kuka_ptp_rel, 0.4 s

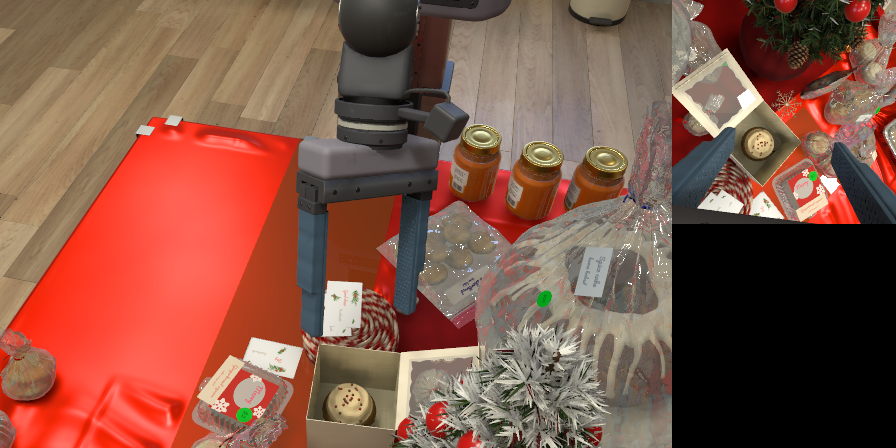R joints -6 39 100 5 11 136, 634 66 203, 49 7 -87, 63 -71 30, 100. Torso joints 881. Camera 1013 122 726, -67 -14 -72, -22 98 1

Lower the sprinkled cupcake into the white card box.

END
